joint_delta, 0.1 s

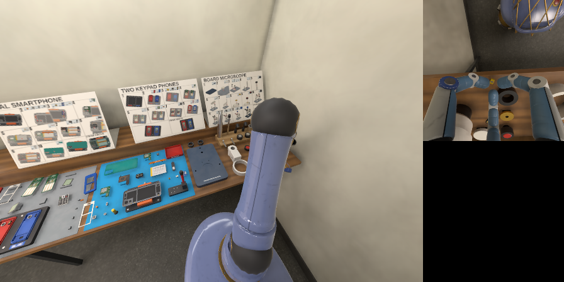R joints 23 26 -30 113 17 46 -119, 334 -311 19, -1 0 -100, 55 83 -1, 16, tips 0 -16 133, 14 8 133, -14 8 132. Torso joints 382. Base. Camera 18 124 648, 68 -23 -69, -32 -95 0

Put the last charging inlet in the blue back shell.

R509522513497514481494501t500500500i501500500m499500500
